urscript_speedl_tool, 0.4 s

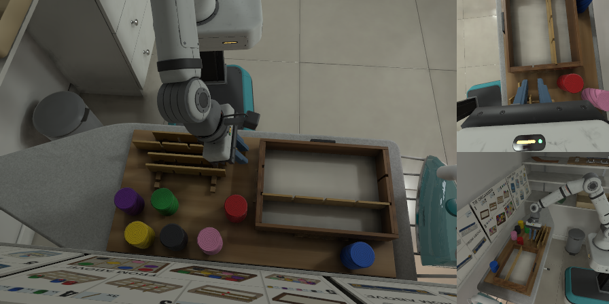R 11 641 270, 43 90 -4, -9 0 -100, 20. Base. Camera 1649, -3 92 39, 100 3 0

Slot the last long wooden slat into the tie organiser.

speedl(in_tool([-0.205, -0.076, -0.092, 0.01, -0.01, -0.01]), a=5)
rq_move(210)
set_base([0.000, 0.000, 0.000])
